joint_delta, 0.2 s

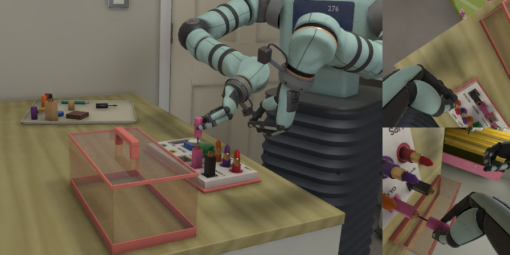R joints 76 25 -82 88 29 -87 52, 605 -15 923, 68 -54 -50, 63 78 1, 6, tips 14 26 104, 13 53 106, 5 36 58. L joints 71 24 -12 42 101 -126 143, 633 147 965, -9 -87 -48, -4 -48 88, 0, tips 10 -34 103, 18 -39 104, 3 -42 105. Torso joints 262. Base. Camera 1363 624 1195, -72 -64 -27, -67 74 4

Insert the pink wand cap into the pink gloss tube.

R489488486477477518509494t500505499i501496499m500500501 L500499500498498502498500t501497500i500498500m500501499 B500500500
